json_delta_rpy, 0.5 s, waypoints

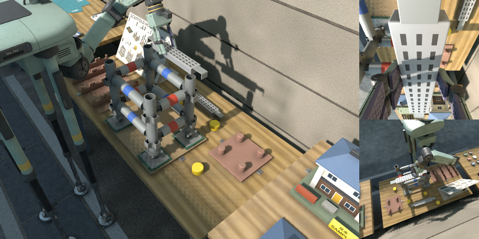R 526 -296 1116, -4 -46 -89, 100 -8 0, 49. Base. Camera -210 -1124 1770, 50 52 -69, 72 -69 0

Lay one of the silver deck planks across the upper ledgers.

{"arm": {"position": {"x": -61.2, "y": 48.5, "z": -37.1}, "rotation": {"roll": -0.2, "pitch": 0.4, "yaw": -0.4}, "grip": 0.33}}
